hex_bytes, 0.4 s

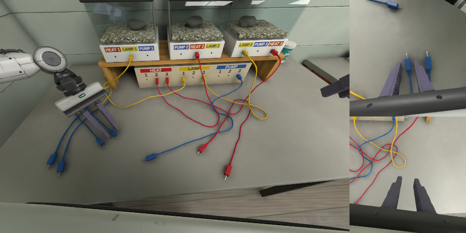R 402 201 243, 2 93 38, 100 0 -7, 30. L -239 398 255, 36 89 -28, -61 0 -79, 30. Base. Head 4 51. Camera 415, 0 78 63, 100 0 0

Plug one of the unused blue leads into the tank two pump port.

800800800800800800C368007FF8007F2803818FF2800800800800800
